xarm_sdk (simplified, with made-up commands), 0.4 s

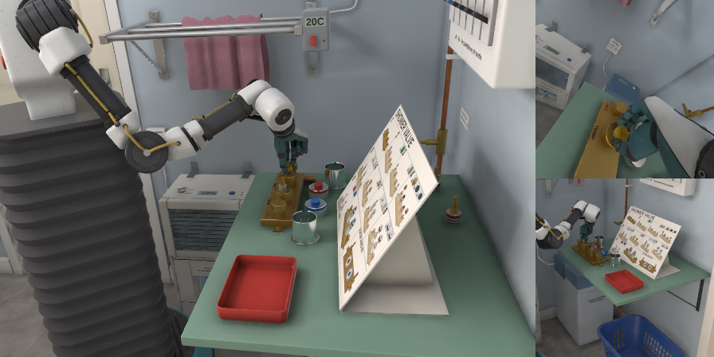R 515 -264 83, 0 0 -100, 70 71 0, 21, tips 15 27 124, 24 63 126, 6 63 125, -10 40 66, -22 39 59. Base. Camera 28 -1309 592, 34 84 -43, 91 -41 -7
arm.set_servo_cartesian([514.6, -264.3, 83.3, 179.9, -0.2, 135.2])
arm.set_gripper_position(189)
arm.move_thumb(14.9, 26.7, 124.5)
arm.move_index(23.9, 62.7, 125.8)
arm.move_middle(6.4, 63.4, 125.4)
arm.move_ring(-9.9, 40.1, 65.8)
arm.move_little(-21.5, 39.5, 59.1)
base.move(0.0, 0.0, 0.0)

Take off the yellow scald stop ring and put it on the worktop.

arm.set_servo_cartesian([515.0, -264.8, 89.8, 179.9, 0.2, 134.7])
arm.set_gripper_position(49)
arm.move_thumb(16.0, 37.4, 121.9)
arm.move_index(23.0, 56.2, 123.6)
arm.move_middle(5.6, 55.1, 122.6)
arm.move_ring(-9.9, 40.1, 61.5)
arm.move_little(-20.4, 39.5, 55.8)
